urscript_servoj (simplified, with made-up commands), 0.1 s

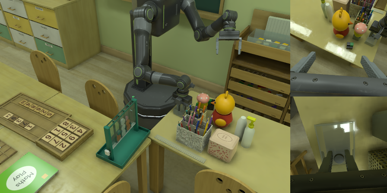R joints 16 30 86 -150 101 -83, 485 -408 537, 0 0 -100, 100 -9 0, 28. L joints 57 -20 81 14 -104 145, 611 -123 842, 29 -51 -81, -92 -37 -10, 110. Torso joints 493. Camera 1056 -1509 1580, -48 63 -60, 81 59 -2
right: servoj([0.2722, 0.5223, 1.4946, -2.6220, 1.7678, -1.4495])
right: rq_move(190)
left: servoj([1.0026, -0.3572, 1.4119, 0.2376, -1.8179, 2.5241])
left: rq_move(0)
set_torso([0.493])

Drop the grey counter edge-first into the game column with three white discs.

right: servoj([0.2718, 0.5349, 1.4872, -2.6109, 1.7614, -1.4538])
